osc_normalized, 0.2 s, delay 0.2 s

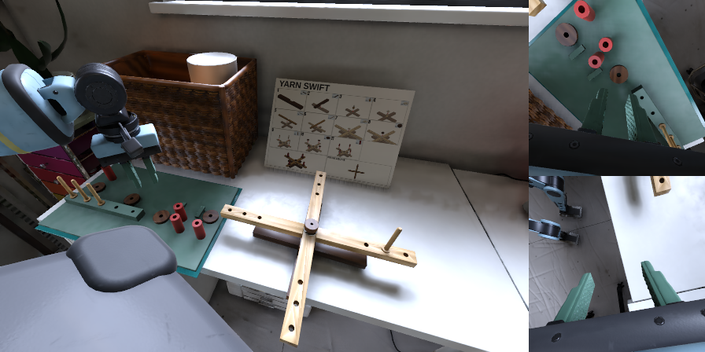R 533 -211 182, -13 33 -93, 93 37 0, 62. L 321 507 163, 0 0 -100, -91 42 -1, 25. Base. Head 39 41. Camera 202 53 509, 58 48 -66, 64 -77 0

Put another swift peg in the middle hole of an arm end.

[0.000, 0.000, 0.000, 0.000, 0.000, 0.000, -0.13, -0.132, 0.268, -0.039, 0.004, 0.005, 0.035, 0.54, 0.000, 0.000, 0.000, 0.000, 0.000]
